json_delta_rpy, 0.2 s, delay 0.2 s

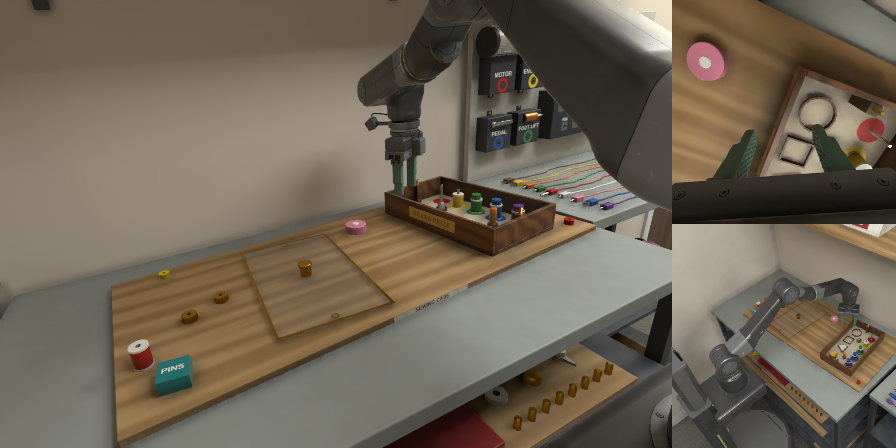R 763 -162 103, 0 0 -100, 52 -86 0, 62. Base. Camera 27 353 381, 85 -37 -38, -44 -90 -9

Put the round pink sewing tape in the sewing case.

{"arm": {"position": {"x": 8.1, "y": 44.7, "z": -2.7}, "rotation": {"roll": -0.1, "pitch": 0.1, "yaw": 3.0}}}
